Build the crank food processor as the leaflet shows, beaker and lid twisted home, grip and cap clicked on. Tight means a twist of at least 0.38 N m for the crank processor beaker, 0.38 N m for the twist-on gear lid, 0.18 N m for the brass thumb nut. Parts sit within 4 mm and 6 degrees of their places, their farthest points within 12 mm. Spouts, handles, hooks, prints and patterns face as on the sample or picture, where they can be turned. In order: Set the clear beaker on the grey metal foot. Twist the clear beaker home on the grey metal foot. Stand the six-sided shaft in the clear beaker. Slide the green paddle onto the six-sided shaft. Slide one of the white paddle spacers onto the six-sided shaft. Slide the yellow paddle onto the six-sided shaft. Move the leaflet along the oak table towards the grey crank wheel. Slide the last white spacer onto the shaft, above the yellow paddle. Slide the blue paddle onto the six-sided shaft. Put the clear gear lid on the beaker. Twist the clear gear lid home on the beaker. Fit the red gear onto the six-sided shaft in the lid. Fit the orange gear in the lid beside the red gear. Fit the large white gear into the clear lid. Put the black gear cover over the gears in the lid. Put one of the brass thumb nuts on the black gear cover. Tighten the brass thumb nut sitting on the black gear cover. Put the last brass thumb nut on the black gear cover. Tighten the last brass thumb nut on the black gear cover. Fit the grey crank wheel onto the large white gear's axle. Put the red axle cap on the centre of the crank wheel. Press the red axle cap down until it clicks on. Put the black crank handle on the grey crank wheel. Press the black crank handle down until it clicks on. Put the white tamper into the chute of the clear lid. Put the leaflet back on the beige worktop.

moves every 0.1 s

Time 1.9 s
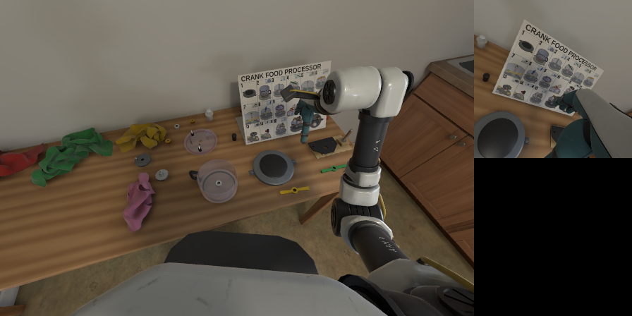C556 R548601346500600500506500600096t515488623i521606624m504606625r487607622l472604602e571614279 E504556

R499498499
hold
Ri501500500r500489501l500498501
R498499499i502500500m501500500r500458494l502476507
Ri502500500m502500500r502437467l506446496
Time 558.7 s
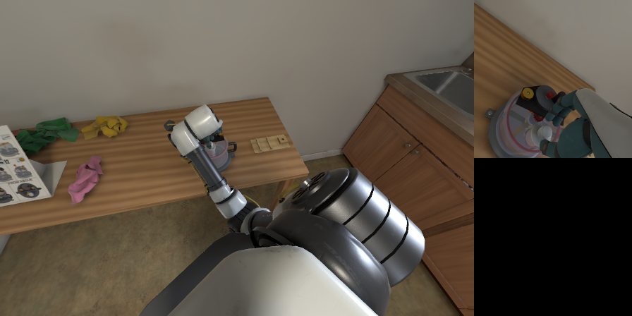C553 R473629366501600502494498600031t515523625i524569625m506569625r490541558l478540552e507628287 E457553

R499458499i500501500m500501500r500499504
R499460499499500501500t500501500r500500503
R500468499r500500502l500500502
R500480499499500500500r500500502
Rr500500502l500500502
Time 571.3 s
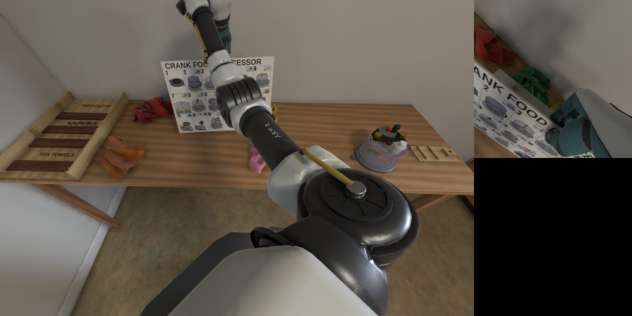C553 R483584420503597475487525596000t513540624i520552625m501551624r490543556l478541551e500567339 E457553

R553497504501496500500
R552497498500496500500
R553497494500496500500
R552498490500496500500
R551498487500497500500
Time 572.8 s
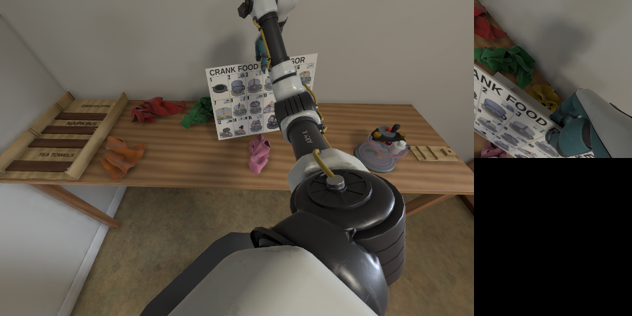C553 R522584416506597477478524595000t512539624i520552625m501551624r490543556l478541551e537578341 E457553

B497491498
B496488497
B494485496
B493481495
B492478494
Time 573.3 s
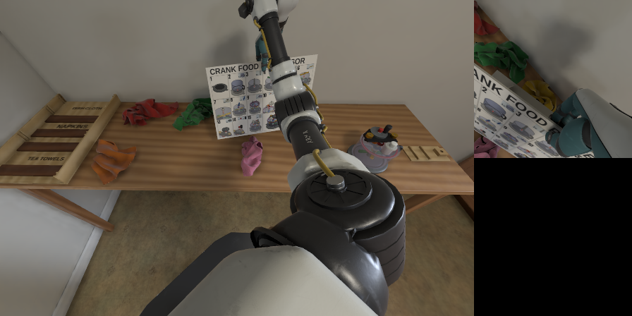C553 R522584417506597477478524595000t512539624i520552625m501551624r490543556l478541551e536577341 E457553

B492476493
Rt499527487 B490474493
B489472492
B489469492
B488467491
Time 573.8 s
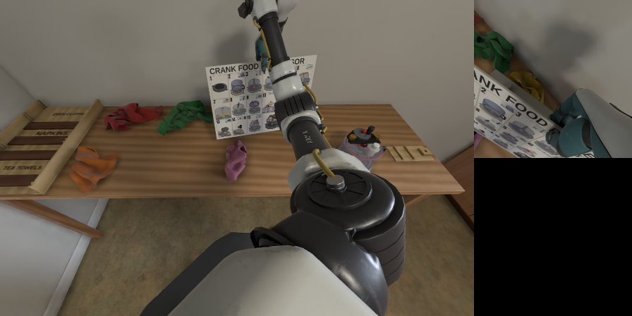C553 R522584417506597477478524595000t511539623i520552625m501551624r490543556l478541551e535578341 E457553

B487465490
B486463490
B486462490
B485461489
B485459488
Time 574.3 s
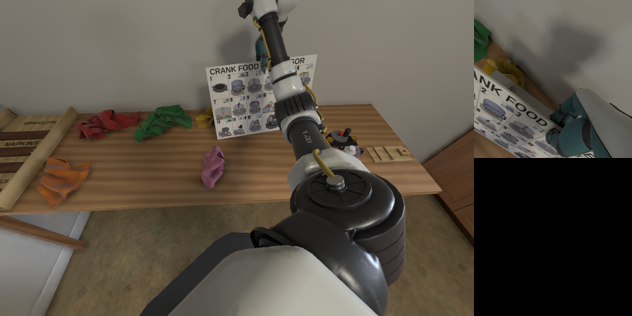C553 R522584416506597477478524595000t511539623i520552625m501551624r490543556l478541551e537578341 E457553

B485459488
B485458489
B484458489
B484458488
B484458488
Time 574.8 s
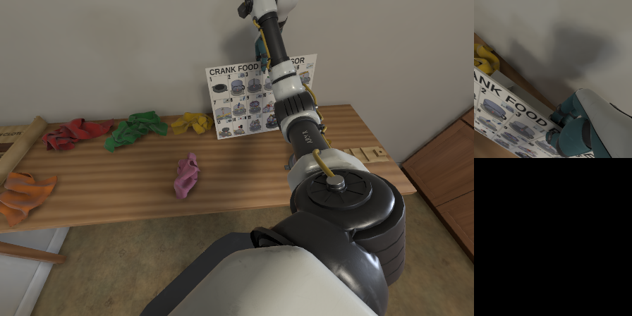C553 R522584416506597477478524595000t511539623i520552625m501551624r490543556l478541551e534578340 E457553

B484458488
B485459489
B485459489
B486461489
B486462489
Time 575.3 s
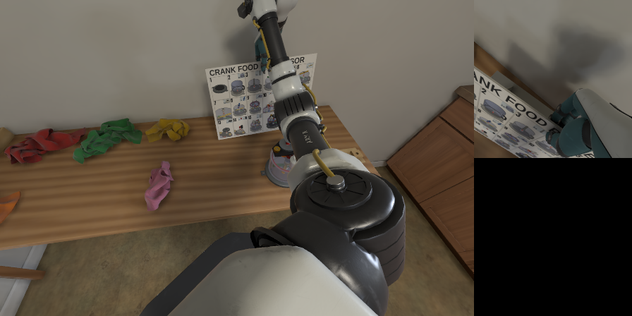C553 R522584416506597477478524595000t511539623i520552625m501551624r490543556l478541551e534578340 E457553

B486463490
B486464490
B487466491
Rt498526488i499485493m504488494 B489468491
B490470492
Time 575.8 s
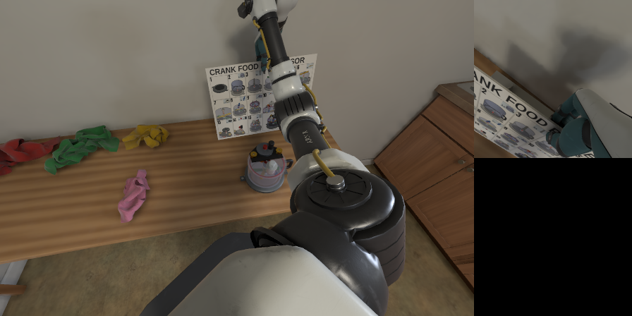C553 R522584416506597477478524595000t510539623i517552625m501551625r490543556l478541551e534578341 E457553

B490474493
B491476493
B492478494
B493481495
B494484496
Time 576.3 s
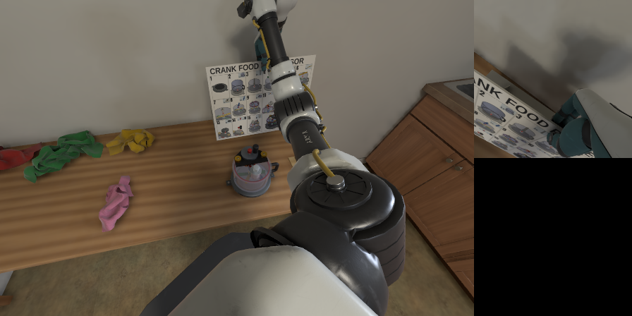C553 R521584416506597477478524595000t509539623i517551625m501552625r490543556l478541551e535578341 E457553

B495487496
B496490497
B498493498
B499496499
hold
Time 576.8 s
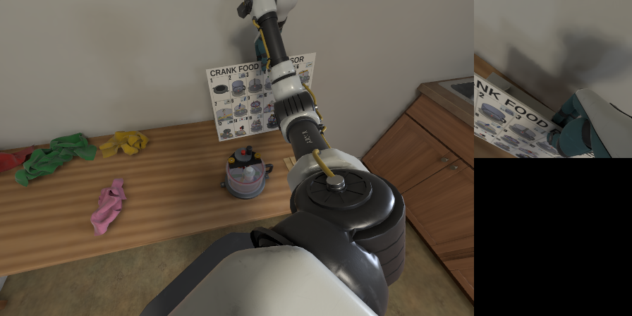C553 R521584416506597477478524595000t509539623i517551625m501552625r490543556l478541551e536578341 E457553

hold
hold
hold
hold
hold
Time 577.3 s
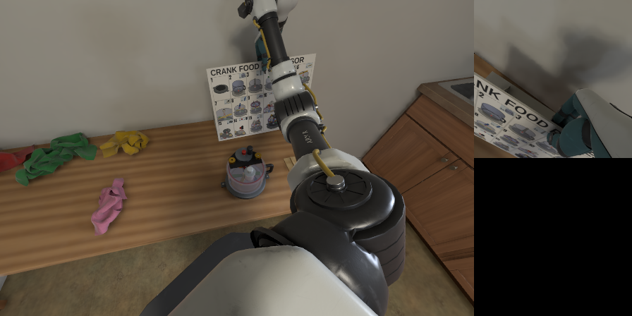C553 R522584416506597477478524595000t509539623i517551625m501552625r490543556l478541551e537578341 E457553

hold
hold
hold
R501505497
R503512497
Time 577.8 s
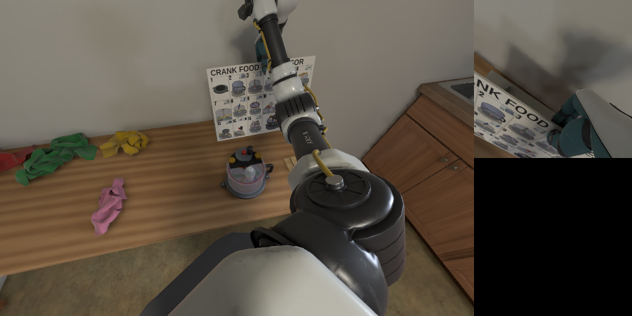C553 R522586416506597477478524595000t509539623i517551625m501552625r490543556l478541551e538578341 E457553

R504516498
R503514498
R501507498
R500501497
R499497497
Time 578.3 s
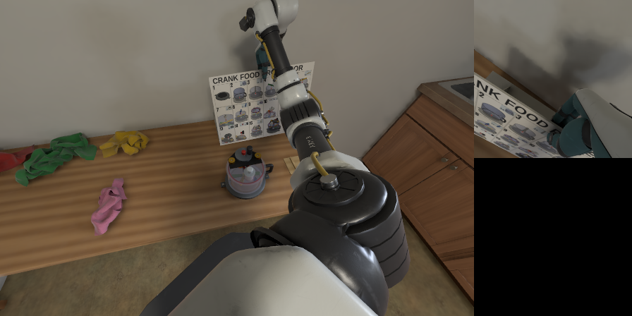C553 R523592416506597477478524595000t509539623i517551625m501552625r490543556l478541551e542582339 E457553

hold
hold
hold
hold
R501497498
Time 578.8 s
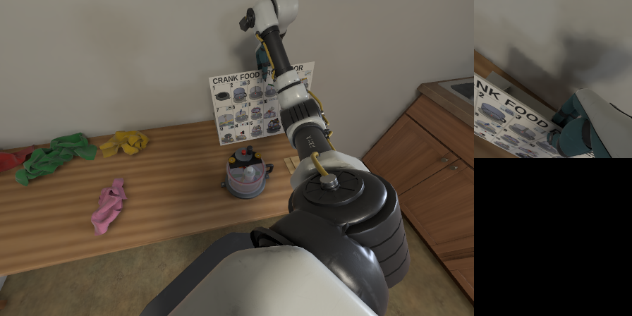C553 R523592416506597477478524595000t509539623i517551625m501552625r490543556l478541551e542582339 E457553

hold
hold
hold
R502501492500501500500
R504505486500502500500
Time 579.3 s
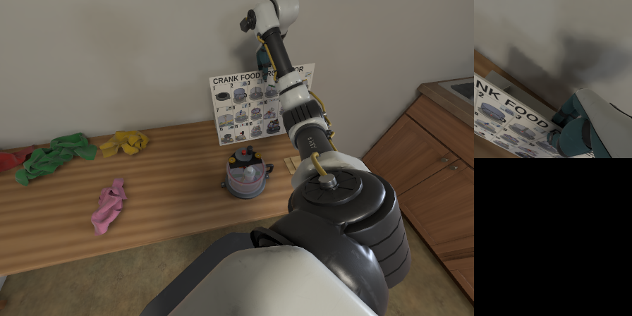C553 R524593415505597477479524595000t509539623i517551625m501552625r490543556l478541551e544582338 E457553

R506509483500502500500
R506511484m504489494
R503514489499501500500
R501516495
R499517498t502526488m500490495
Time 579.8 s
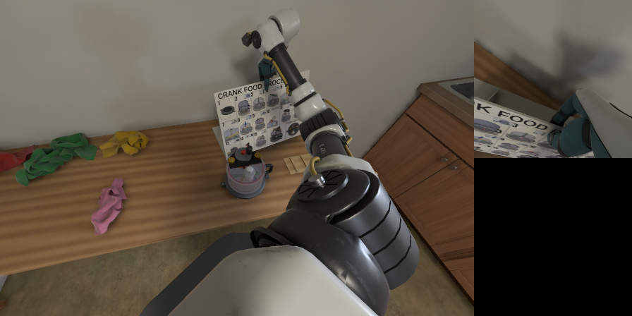C553 R525601410505597476481525595000t507539623i517550624m506552625r490543556l478541551e555585334 E457553

R499517500
R498515504
R497513508t505526488i502489495m498489494
R497509513
R497509516500500500500t507526488m499488493
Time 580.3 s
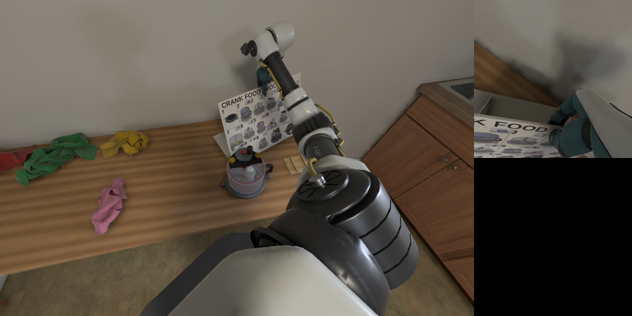C553 R525608415505597476481525595000t506540622i519549624m505554626r490543556l478541551e552589334 E457553

R497507517i501491496m500487493
R496507516
R496507515t507525489m497487493
R497506513t507525489i500492497m497486492
R499503507
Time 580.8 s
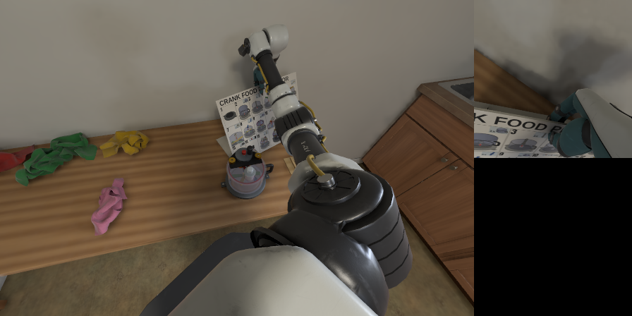C553 R523612423505597475481525595000t507541622i523549625m504554626r490543556l478541551e539587337 E457553

Rt509525489i499493497
hold
R500497498t513525489i498495497m503486492
hold
hold
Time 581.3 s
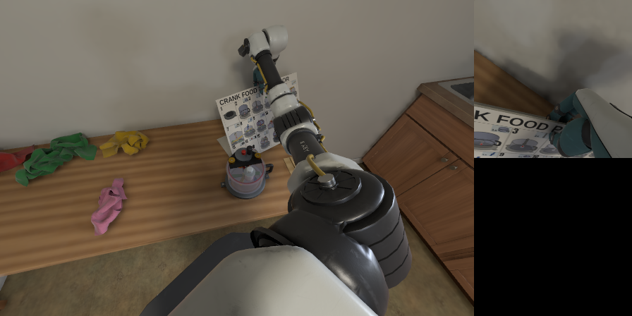C553 R523613424505597476481525595000t506542622i524549624m503555626r490543556l478541551e538586338 E457553

Rt506513496i499496499m501492497
Rt499499500i500499500m499499500
R500496497t499497500i500501500m499501500
R500496497t500496500i500504499m498503499
Rt503490501i500513500m499510499r500499502l500499501
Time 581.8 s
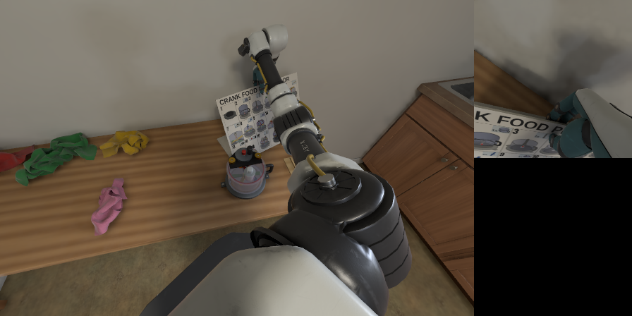C553 R522612424505597476481524595002t505538622i524552624m502558626r490543556l478541551e538586338 E457553

R500495498t506480501i502522500m499521498r500497503l501497503
R500489499t507484501i500519501m503521497r500498506l500498505
R500483499t506490501m503509500r500499504
R499476500m504500501l500500502
R499472500m502496501r500500502l500501503
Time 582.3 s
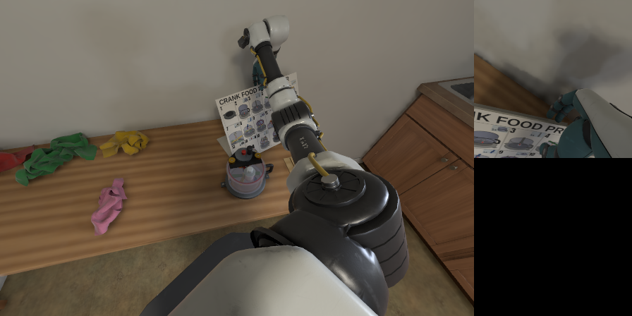C553 R522605424505597476481524595040t514520624i524573625m505576625r490541561l478539556e536583339 E457553

R500471500t501500500
R500475499t501500500m501499500r500500502l501500502
R500484499r500500502l501500501
Rr500500502
Rr500500502l500500501
hold
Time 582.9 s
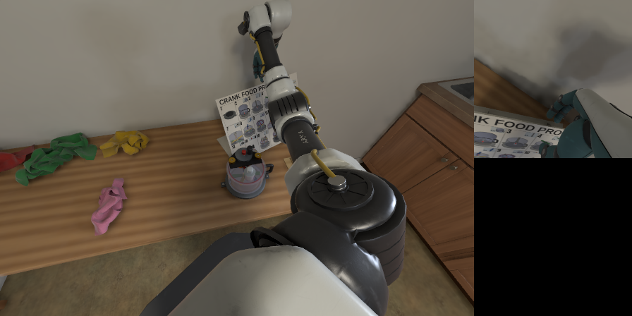C553 R522597425505597476481525595039t515520624i524573625m506574625r490540565l479540559e533578342 E457553

hold
R500501499500494500500t500505500i499496500m500495500
R499504500500488500500
R499506501501485500500t500505500i500496500m500495500
R499507501501484500500t500504500i500496500m500495500
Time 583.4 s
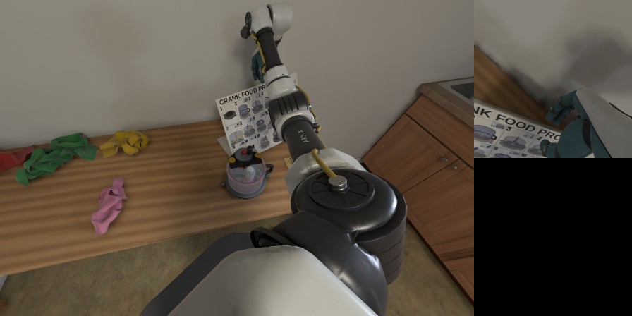C553 R522600426509597478466524591029t515525624i524569625m506569625r490540566l479539559e533577342 E457553

R500507501500484500500i500499500m500498499
R500508500500485500500t501512497i499495499m500494498r500500498l500500498
R501513497500490500500t501504499i500498500m500497499r499500500l500499500
R503520494t501512497i499493499m500493499r500500498l501500499
R504523493t500500501i500499500m500500501r500500501l501500501
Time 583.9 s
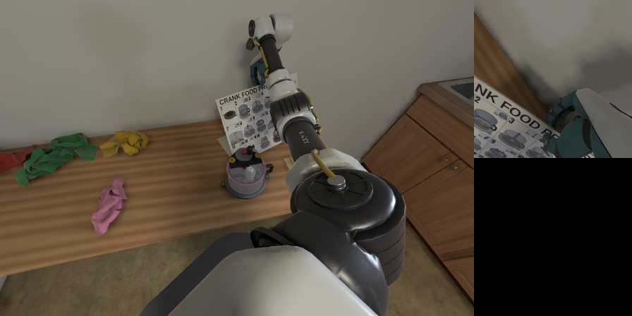C553 R523608426513597479450525583011t516536622i523563624m506562624r490540564l479539559e534578341 E457553

R503520493t499494502i501502501m500503502
R501511495m500505501r500500502l500500501
hold
Rm500501500
hold
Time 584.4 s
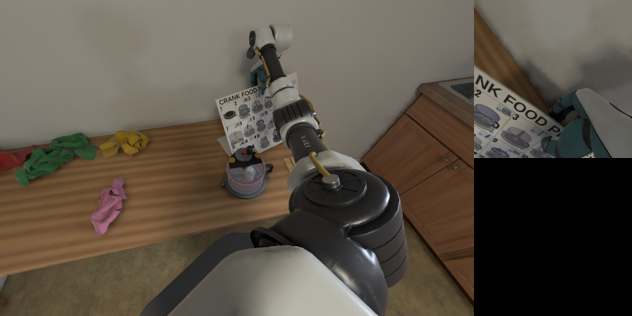C553 R523613425513597479450525583023t515528625i524566626m506566625r490540566l479539560e537582340 E457553

hold
Rt500506500i500494500m500495500
hold
Rt500506500i500493500m500495500
Rt500505500i500493500m500495500
Rt500505500i500493500m500495500
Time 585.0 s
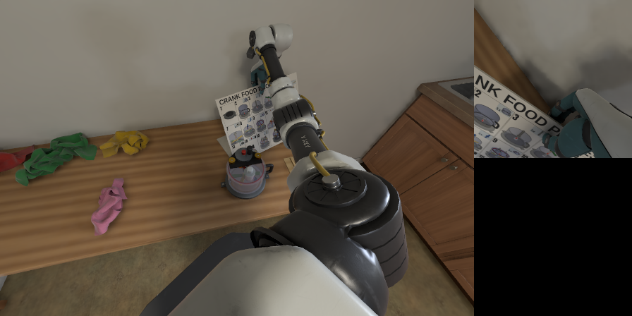C553 R523613425513597479450525583010t515535625i524558626m506560625r490540566l479539560e537582340 E457553

Rt500505500i499493500m500495500
Rt500500499i499495500m500495500
Rm500495500
Rt501507498i499495498m500498499
Rt502519494i498490496m499495496r500500498l500500498
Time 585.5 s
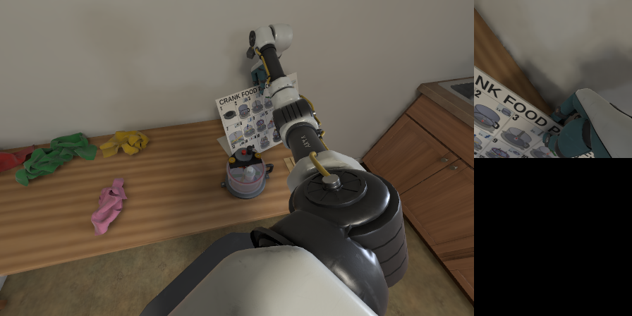C553 R523613425513597479450525583002t515535624i524552626m506553625r490540566l479539560e537582340 E457553

Rt503529489i497487494m499491494r500500497
Rt504532486i496486494m499490495r500500497l501500497
Rm499493496r500500497
R501497497r500500497l501501498
R504495493501500501500m500491495r500500497l500500498
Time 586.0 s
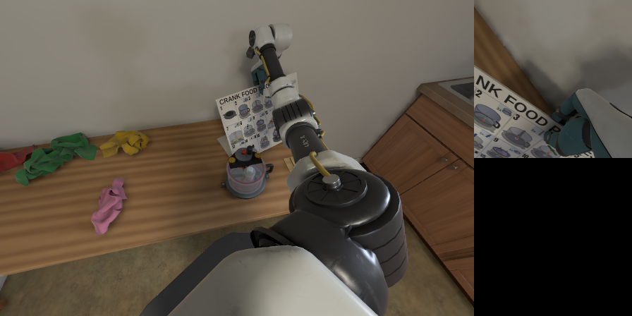C553 R523613425513597478451525583000t514538624i522551626m505552624r490540562l479540556e537582340 E457553

R507492487
R509490484t504528487i498485493m500490494r500500497l500500498
R509490482
R509490483r500501497l500501498
R508490483
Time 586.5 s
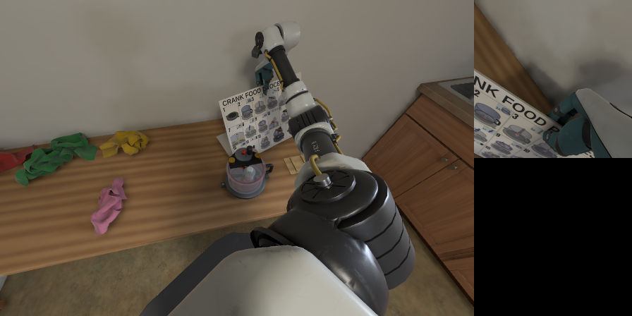C553 R527609418513597479451524584000t516538624i528550625m505551623r490540558l479540553e549585336 E457553

R508490484
R507489485r499501499l500501499
R504489489500502501500
R500490493500505501500
R498492496500506500500r500502499l500501499
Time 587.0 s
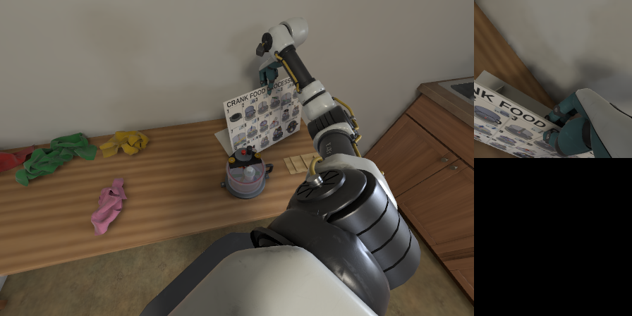C553 R530605413511597479453524585000t515538624i527549625m505552623r490542556l478541552e560583333 E457553

R497494497500506500500
R497495497500506500500
R498496497500506500500
R498497497500506500500
R498498497500506500500
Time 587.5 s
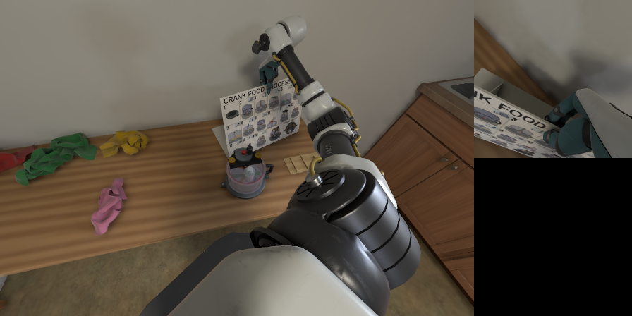C553 R529604412509597478463524590000t515538624i527549625m505552623r490543556l478542551e560584333 E457553

R498498497500506500500
R498497497500506500500
R498497497500506500500i492486493m500489494
R498497497500506500500
R498497497500506500500
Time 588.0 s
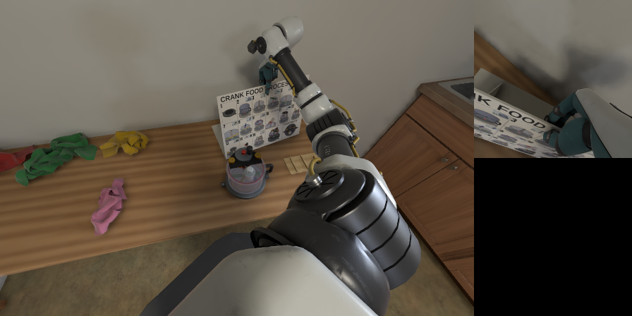C553 R528604412507597477473524593000t515538624i527548625m506552623r490543556l478542551e560585332 E457553

R498497497500505500500
R498497497500504500500
hold
R499498498500501501500t504529486i492486493
hold
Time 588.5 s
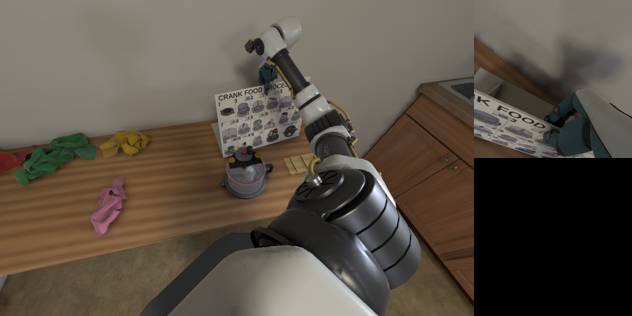C553 R527604411505597477478524595000t515538624i527548625m506552623r490543556l478542551e559586332 E457553

hold
hold
R500495498500502500500
R500494498500503500500
R500493498500503500500i492485492
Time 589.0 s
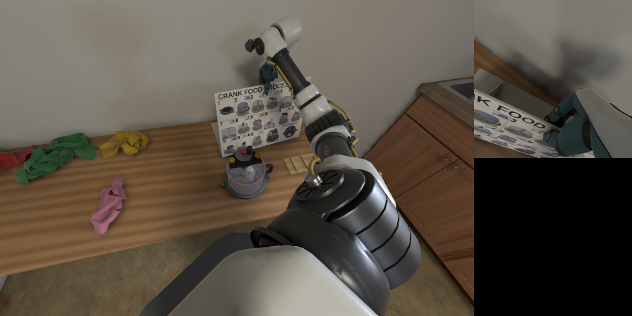C553 R527604411505597477480524595000t515538624i527548625m506552623r490543556l478542551e559585332 E457553

R500493498500503500500
R499493498500504500500
R499493499500503500500t505529487i495485493
hold
Ri496486493
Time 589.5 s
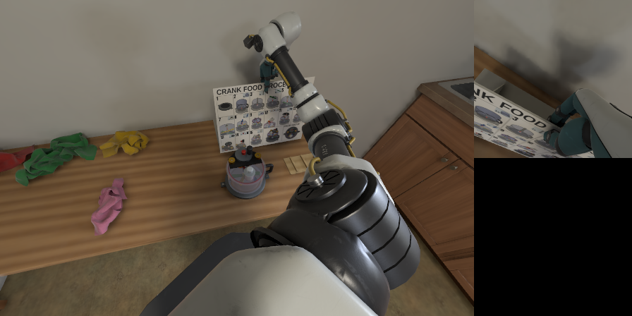C553 R527602411503597476485524596000t514539624i521550625m506552623r490543556l478542551e557585333 E457553

Ri499486494
hold
Ri493483492m499491495
R501497495i495484492
R502498491500499500500
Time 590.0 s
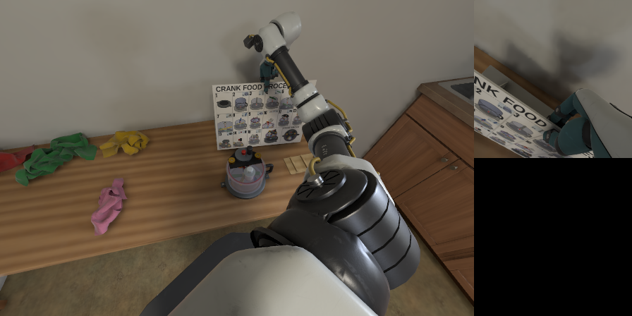C553 R527602411503597476485524596000t516538624i523550626m505551623r490543556l478542551e558585333 E457553

R503500488500497500500i496485493m500489494
R503502487500497500500
R502504490500498500500t504529487i495485493m502488493
R500506495t503529486i493484492m503488492
R499507501
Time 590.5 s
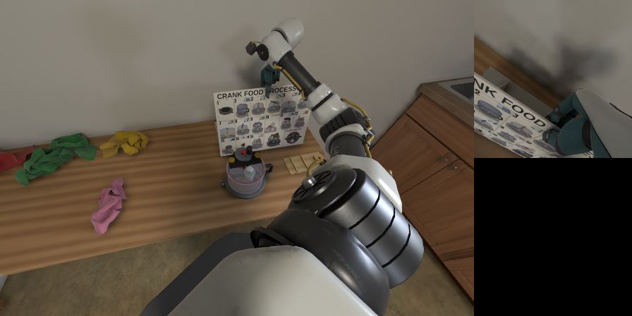C553 R528605407505597477481524595000t516538625i525550625m505551623r490543556l478542551e568582330 E457553

R498505506t501530486m500490494
R497503510t501529486i493484492m499492495
R497502511m500490494
R497502510m502488492
R497502509m500489494
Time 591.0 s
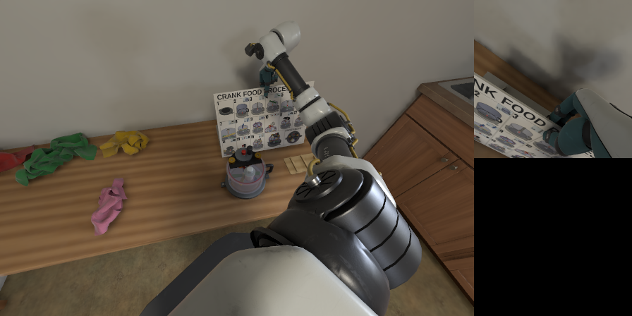C553 R527607412504597476481524595000t516538624i524550625m505551623r490543556l478542551e559587332 E457553

R497502509
R497503510i495484493m501488493
R498503510t502529487m503486491
R497503509m502487492
R497503509m499491495
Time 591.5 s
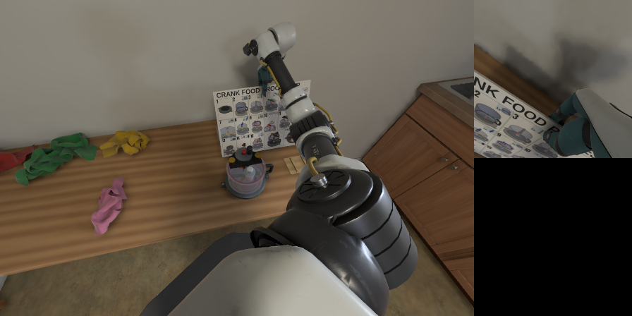C553 R526609418504597476481524595000t515539624i523550626m506551623r490543556l478542551e549588335 E457553

R497504509
R498504509
R498504509t501528487m499490494
R498503508
R498503506m500489493
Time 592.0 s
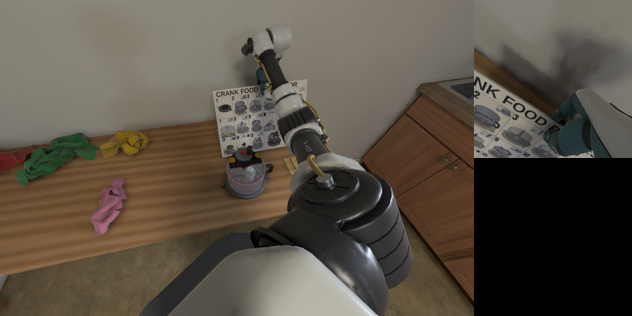C553 R525612423504597476481525595000t515539624i523551626m504552624r490543556l478542551e540586338 E457553

R498501503m501487492
R499500500i496484492m500489493
Rm498491495
hold
Ri494483492m497492496
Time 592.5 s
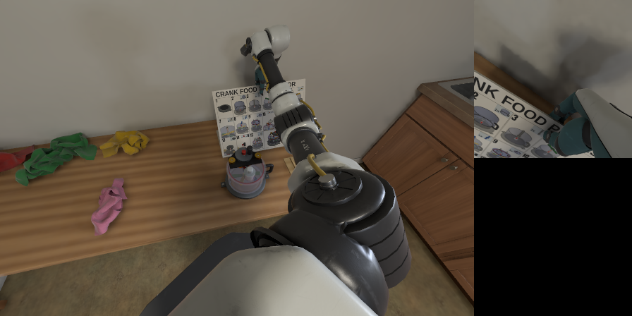C553 R524613425505597476481525595000t515539624i525550626m506552624r490543556l478542551e538586338 E457553

R500499498t500521492i495487495m500492496
R500498498t500507498i499495499m501497499
R501498498t501499500i501501500m501501500
R500497498t501498500i500504500m500504500
Rt500496500i501505500m500506500
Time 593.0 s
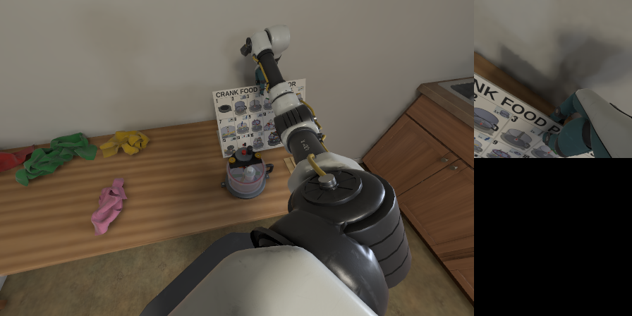C553 R525613425505597476481525595001t515536625i525552626m507553624r490543556l478542551e538586338 E457553

R500496498t500485499i500522498m500517501r500498504l501498503
Rt500476498i500527496m500521501l501497504
R500496498t500483499i499527495r500498507l500499504
R500494498t500493500i498511499r500500504l500499502
R500486500t500501501i499501502r500500504l500500502
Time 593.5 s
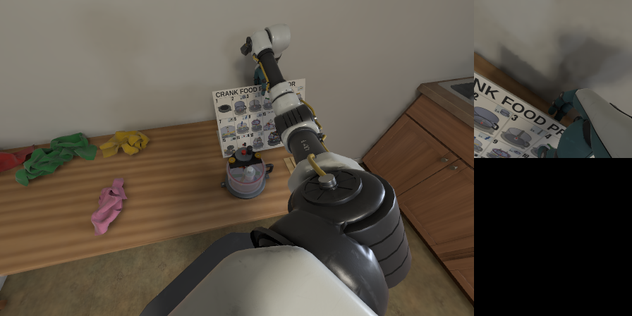C553 R524612425505597476481524595048t515515624i525580623m507575625r490541562l478540555e538585338 E457553

R499476501i499496502
R499465501r500500502l500500502
R500460497r500500502
R506469484l500500502
R512483469r500499501
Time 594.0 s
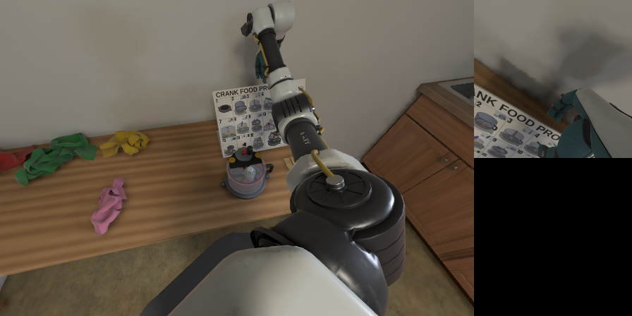C553 R525597424504597477481524595046t515516625i524577625m507577625r490541565l478540558e537579341 E457553

R516494460l501500501
R516496459l501500501
R512497464
R507498471l500499501
R502499482
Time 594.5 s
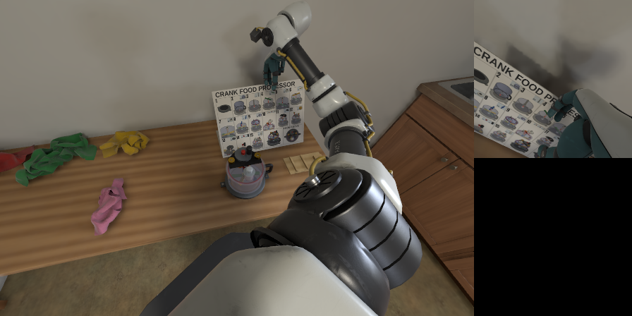C553 R531596407505597477481523595046t515516625i524577625m507577625r490540566l479539559e569577331 E457553

hold
hold
hold
hold
hold
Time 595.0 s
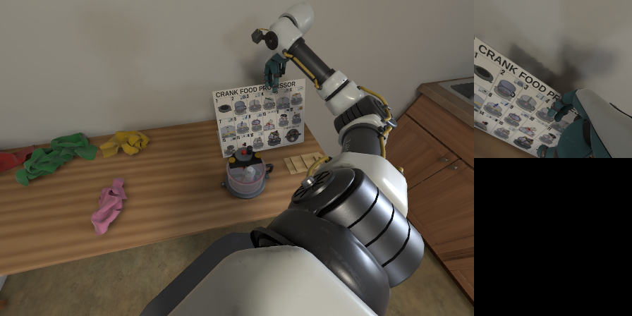C553 R532596405505597477481524595046t515516625i524577625m507577625r490540566l478539560e574574329 E457553

hold
hold
hold
hold
hold
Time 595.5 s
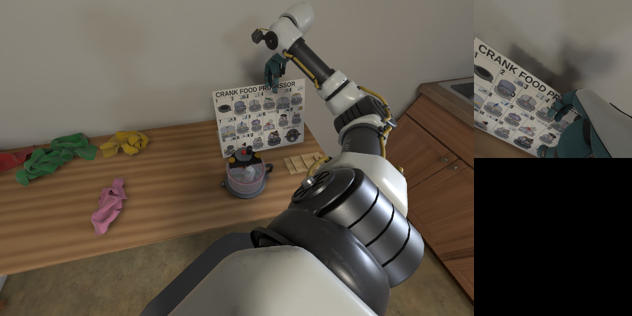C553 R532596405504597476481524595046t515516625i524577625m507577625r490540566l478539560e574574329 E457553

hold
hold
hold
hold
hold
